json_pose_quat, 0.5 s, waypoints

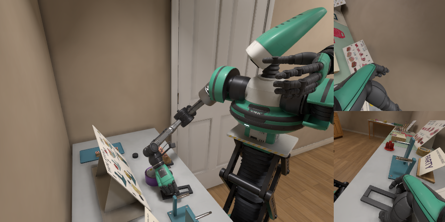R 378 -204 22, -37 23 -90, 52 85 1, 43, tips 15 7 124, 15 87 126, 7 43 74, -10 40 66, -22 39 59. L 426 130 634, 54 -84 -9, -82 -55 18, 96, tips 15 12 123, 21 -106 124, 4 -106 125, -13 -107 122, -28 -104 102. Base. Camera 929 277 718, -66 -65 -38, -70 72 -1
{"right": {"position": [0.378, -0.204, 0.022], "rotation": [0.216, -0.262, -0.938, -0.063], "gripper": 0.043, "thumb": [0.015, 0.007, 0.124], "index": [0.015, 0.087, 0.126], "middle": [0.007, 0.043, 0.074], "ring": [-0.010, 0.040, 0.066], "little": [-0.022, 0.039, 0.059]}, "left": {"position": [0.426, 0.130, 0.634], "rotation": [0.377, 0.678, -0.290, 0.561], "gripper": 0.096, "thumb": [0.015, 0.012, 0.123], "index": [0.021, -0.106, 0.124], "middle": [0.004, -0.106, 0.125], "ring": [-0.013, -0.107, 0.122], "little": [-0.028, -0.104, 0.102]}, "base": [0.000, 0.000, 0.000]}

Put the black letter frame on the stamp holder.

{"right": {"position": [0.379, -0.204, 0.010], "rotation": [0.215, -0.262, -0.939, -0.063], "thumb": [0.015, 0.006, 0.124], "middle": [0.006, 0.044, 0.073], "little": [-0.021, 0.039, 0.059]}}
